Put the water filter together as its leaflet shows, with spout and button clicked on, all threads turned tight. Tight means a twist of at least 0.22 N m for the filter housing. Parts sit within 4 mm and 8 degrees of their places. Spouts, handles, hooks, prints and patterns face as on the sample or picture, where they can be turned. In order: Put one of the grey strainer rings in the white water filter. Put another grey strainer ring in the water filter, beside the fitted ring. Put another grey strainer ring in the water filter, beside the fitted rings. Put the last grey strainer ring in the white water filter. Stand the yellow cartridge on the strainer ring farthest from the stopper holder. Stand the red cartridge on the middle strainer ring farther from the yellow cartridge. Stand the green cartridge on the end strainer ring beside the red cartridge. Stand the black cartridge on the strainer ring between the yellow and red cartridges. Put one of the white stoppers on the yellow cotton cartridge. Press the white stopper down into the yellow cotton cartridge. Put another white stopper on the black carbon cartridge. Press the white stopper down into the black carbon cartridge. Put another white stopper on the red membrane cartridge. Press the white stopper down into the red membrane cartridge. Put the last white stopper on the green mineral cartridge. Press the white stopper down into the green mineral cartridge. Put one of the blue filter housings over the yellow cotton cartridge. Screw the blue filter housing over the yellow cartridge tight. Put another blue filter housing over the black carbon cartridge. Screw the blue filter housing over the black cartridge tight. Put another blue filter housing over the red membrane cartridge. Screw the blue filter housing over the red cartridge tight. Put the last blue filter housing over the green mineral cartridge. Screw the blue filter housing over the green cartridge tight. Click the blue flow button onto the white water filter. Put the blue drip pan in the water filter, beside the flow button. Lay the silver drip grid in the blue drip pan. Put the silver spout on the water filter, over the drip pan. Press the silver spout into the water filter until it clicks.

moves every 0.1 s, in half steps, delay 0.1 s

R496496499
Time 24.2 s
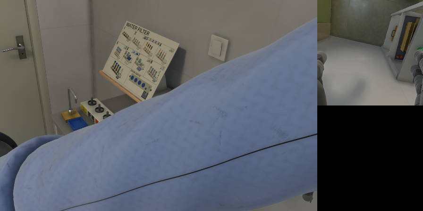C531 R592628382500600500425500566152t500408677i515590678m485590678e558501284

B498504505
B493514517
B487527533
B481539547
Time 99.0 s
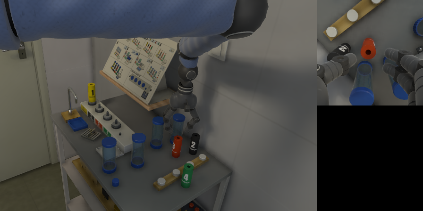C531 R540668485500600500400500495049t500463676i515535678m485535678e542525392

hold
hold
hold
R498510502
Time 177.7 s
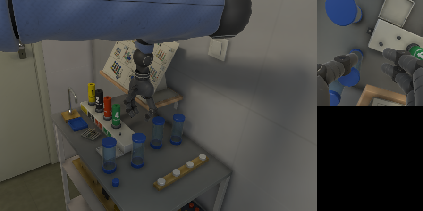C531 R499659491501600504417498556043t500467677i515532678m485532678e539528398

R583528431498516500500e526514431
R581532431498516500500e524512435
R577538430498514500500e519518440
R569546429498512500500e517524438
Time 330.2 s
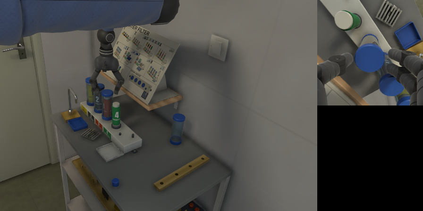C531 R453655535500600500400500492062t500457677i515542678m485542678e503535445

R496496499500398500500e488466514
R498498498500398500500
R498494500500396498500
R496498497500396498500
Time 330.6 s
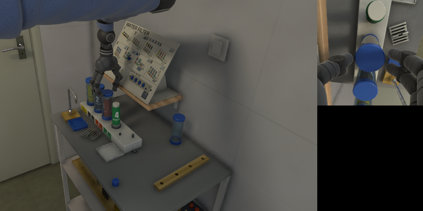C531 R454655535500600500433500426062t500457677i515542678m485542678e502527446

R496496499500396500500e482466513
R499498496500396500500
R498494498500396500500
R496496497500394500500
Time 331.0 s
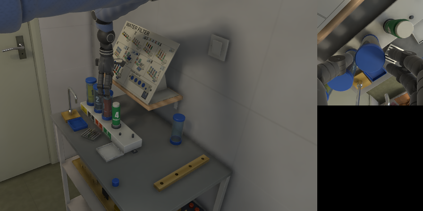C531 R453655534500600500503500400062t500457677i515542678m485542678e499519448

R496496499500392500500e473460516
R498498498500392498500
R498496498500392498500
R496496497500392500500
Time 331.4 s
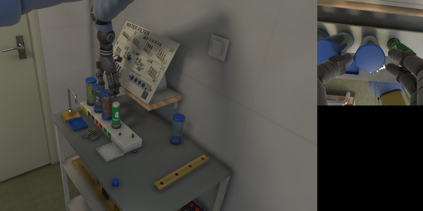C531 R454655535501600501573500432062t500457677i515542678m485542678e495510451

R498500498500418500500
R498508500500460500500t500501500i500499500m500499500e493510507
R498512500t500505500i500495500m500494500e504530503
R498508500500500500500e508532499
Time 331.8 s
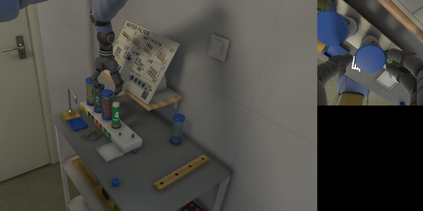C531 R453656535500600500596500473061t500457677i515541678m485541678e491505452

R496504497t500505500i500495500m500494500e508532499
Rt500499500i500495500m500494500e508526497
R498498498500502500500t500499500i500495500m500494500e508526497
Rt500505499i500497499m500497499e508526497
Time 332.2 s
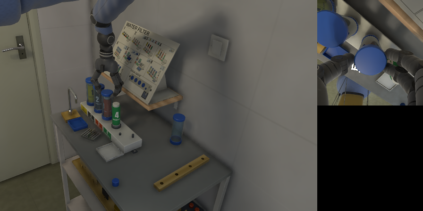C531 R453657535500600501596500472053t500460677i515536678m485535679e493510452

R496496499500502500500t500514497i500493498m500493498
Rt500521495i500488497m500488496
Rt500521494i500486497m500486496
Rt500521494i500485496m500485496
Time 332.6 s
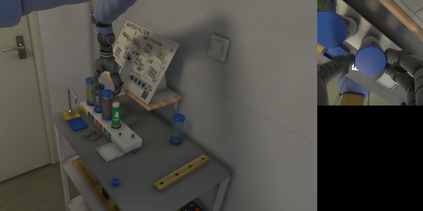C531 R453657535500600500596500471049t500463676i515535678m485534678e495512451

R498496498
Rm500484496
hold
R498494498
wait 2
R498494498500544500500
R498494500500588500500
R498494498500606500500
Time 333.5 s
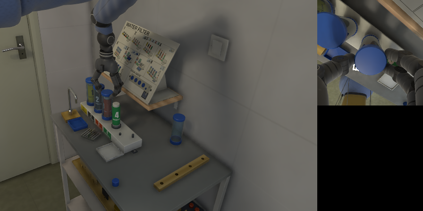C531 R453657535500600500592500461048t500463676i515535678m485534678e496514451

R498494498500606500500
R498494498500604500500
R498494498500604500500
R498492498500604500500
